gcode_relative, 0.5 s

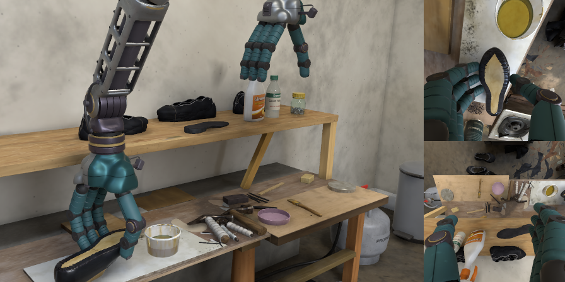R 778 -154 476, 0 0 -100, 0 100 0, 202, tips 0 -119 232, 37 116 235, 0 116 235, -37 116 235. L 758 451 78, 0 0 -100, -96 -29 0, 81, tips 0 57 232, 37 -50 235, 0 -53 235, -37 -42 235. Camera -190 922 587, 75 -62 -23, -63 -77 3

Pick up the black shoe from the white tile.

T1 G91 G1 X-0.4 Y0.4 Z0.2 A0.2 B-0.1 C0.0 S201.7
T1 M100 (thumb) 0.0 2.5 0.0
T1 M100 (index) 0.0 -2.5 0.0
T1 M100 (middle) 0.0 -2.5 0.0
T1 M100 (ring) 0.0 -2.5 0.0
T2 G91 G1 X-0.2 Y0.3 Z1.5 A0.0 B0.0 C0.0 S61.3
T2 M100 (thumb) 0.0 -30.1 -7.6
T2 M100 (index) 0.0 16.9 -3.6
T2 M100 (middle) 0.0 16.2 -3.4
T2 M100 (ring) 0.0 15.2 -4.4
